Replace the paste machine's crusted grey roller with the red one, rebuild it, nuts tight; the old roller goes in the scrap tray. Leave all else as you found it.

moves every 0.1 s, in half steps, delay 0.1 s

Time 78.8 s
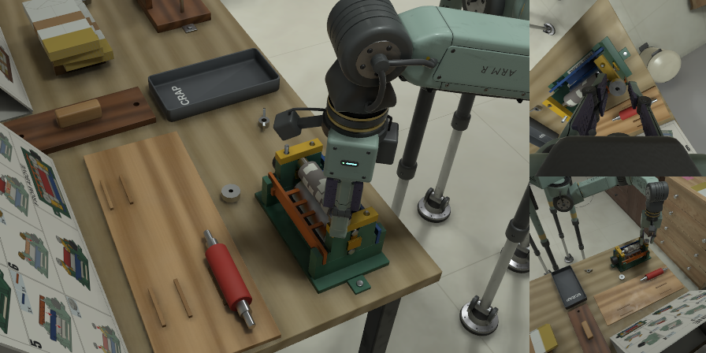C546 R525652385500600500465500406034e610614407

R500502500502610499500e500500500
R499502498500608500500e501488504
R500498500500610500500
R500500500500610500500e500500500
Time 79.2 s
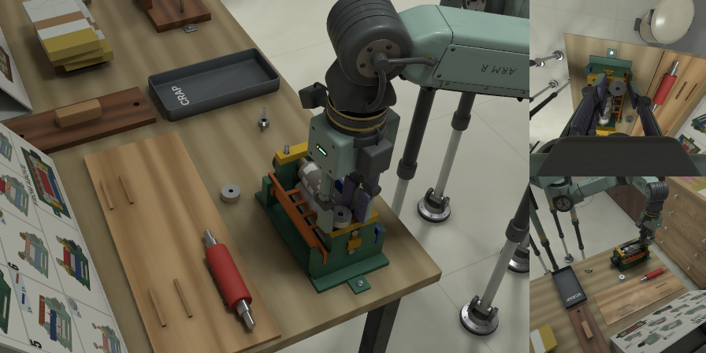C546 R525652385500600500407500464034e609615407

R500500500500598500481e503490503
R500498500500556500500
R500500500500502500500
R500502500500448500500
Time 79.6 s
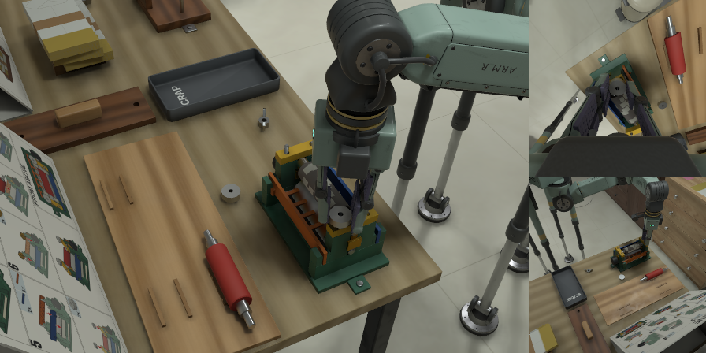C546 R525652385500600500400500504026e610614407

R502502499500410500500
R502502499500392500500
R502502499500390500500
R502502499500390500500
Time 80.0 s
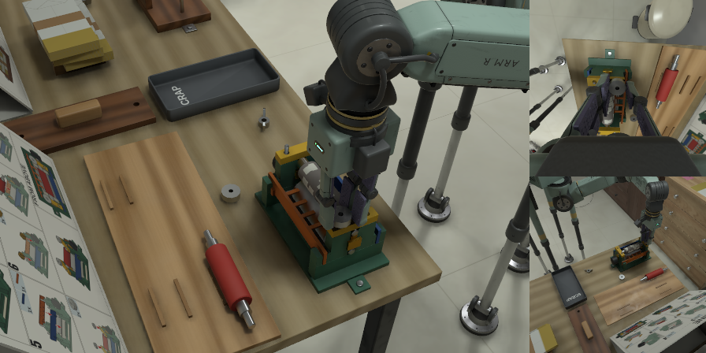C546 R525652385500600500424500435025e610609409

R502502501500390500500
R502502501500388500500e502488506
R502502501500388500500
R501502502500390500500e499490504
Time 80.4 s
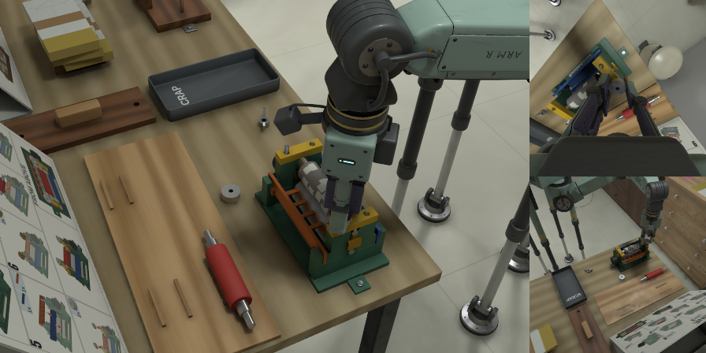C546 R525652385500600500496500400025e611605411

R501502502500390500500e499504498
R501502502502392499500
R501502502502392499500e501506498
R501502502500390500500e501504498
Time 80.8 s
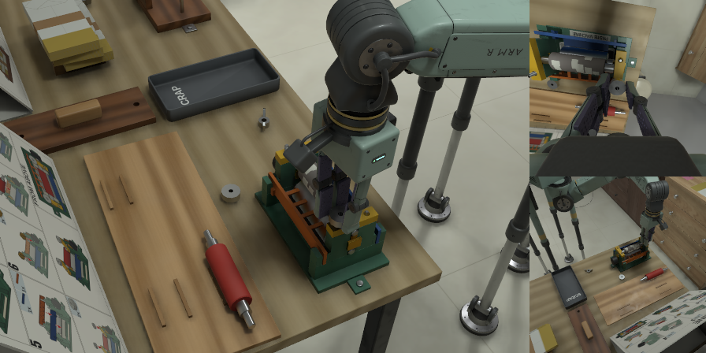C546 R525652385500600500571500429025e611605411

R501502502500390500500e499504498
R501500502500390500500e499504498
R499500502500392500500e500500500
R499498502500390500500e499504498
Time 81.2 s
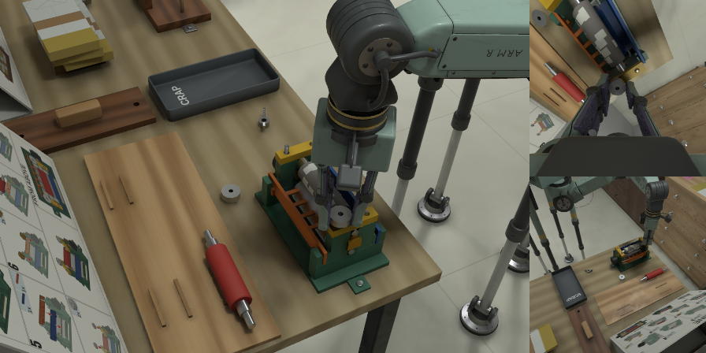C546 R525652385500600500600500503025e611605411

R498498501500388500500
R498496501501390502500e501496502
R498496501501394502500e500502500
R500498500500394500500
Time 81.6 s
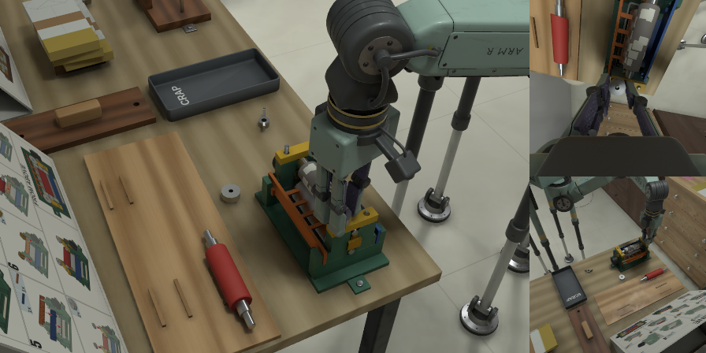C546 R525652385500600500564500577025e611605411

R500498500500398500500
R500496500500436500500
R500498500500476500500
hold
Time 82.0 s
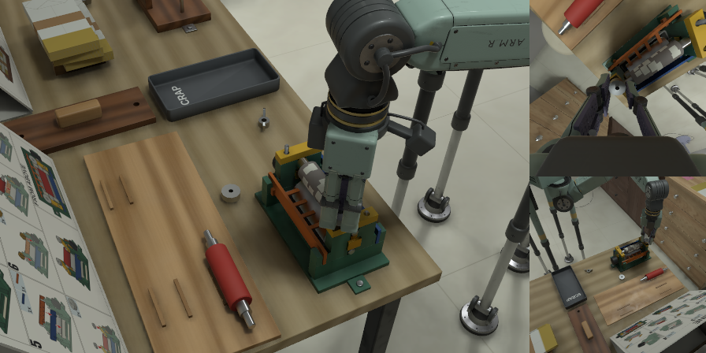C546 R525651385500600500521500598025e610601413

hold
R500486500
R496474501500504500500
R480468511500524500500
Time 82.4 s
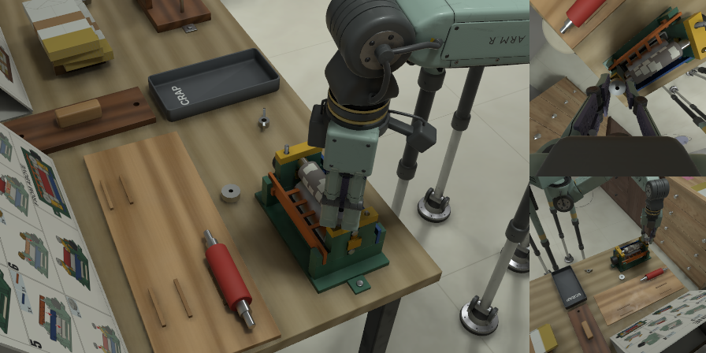C546 R525649385500600500522500598025e610600413

R460474527500546500500
R434496542500572500500e446520485
R417520553500592500500
R411534554500598500500
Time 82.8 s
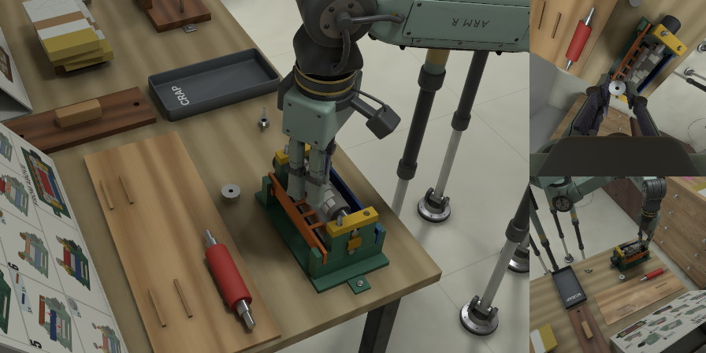C546 R512648394500600500567500575025e599603411

R409532557500602500500
R410532559501602502500
R412532558501600502500
R411532556499600502500
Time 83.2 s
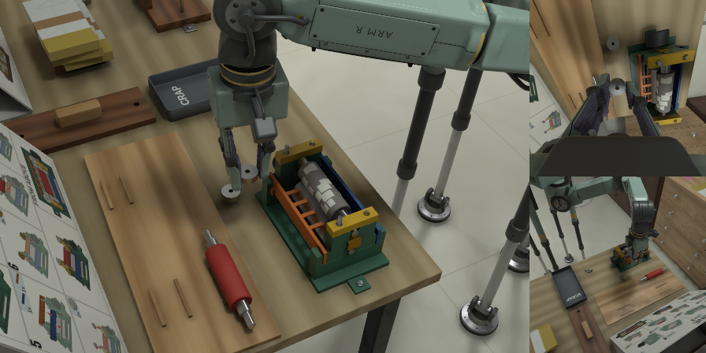C546 R492655407501600501600499507025e580611410

R411532554499598502500
R422544549500588500500
R436558541500574500500
R464562522501542502500
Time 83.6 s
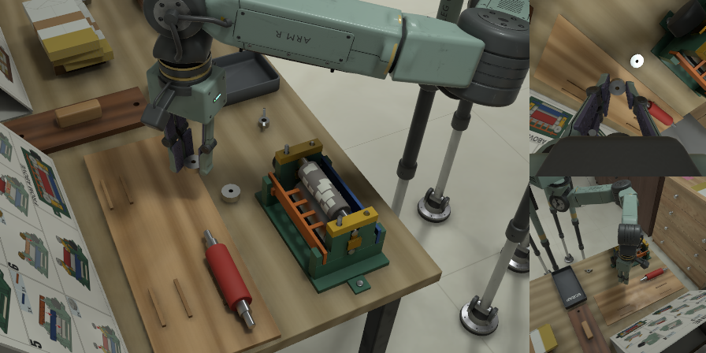C546 R475665418501600500583499444025e564618413

R489562507
R500548500501502502500
R502530499
R502514499
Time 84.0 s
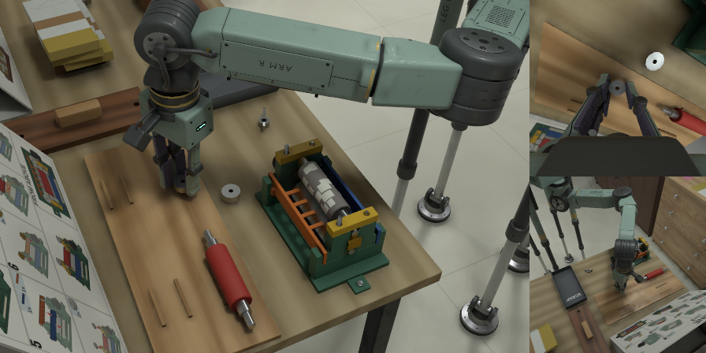C546 R473675419500600500579500438025e563623412

hold
hold
R499502498500498500512
hold
hold
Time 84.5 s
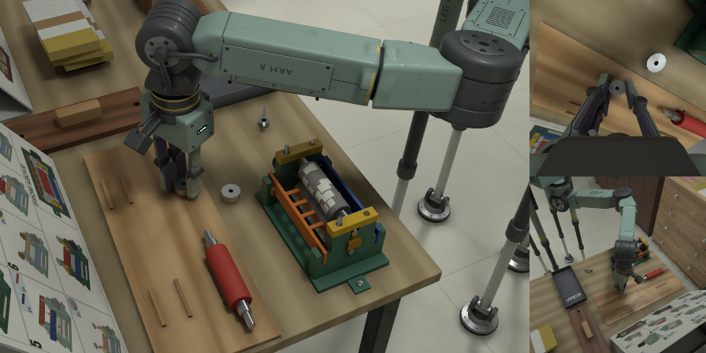C546 R473676419500600500579500439027e563623412

hold
hold
hold
R500492500
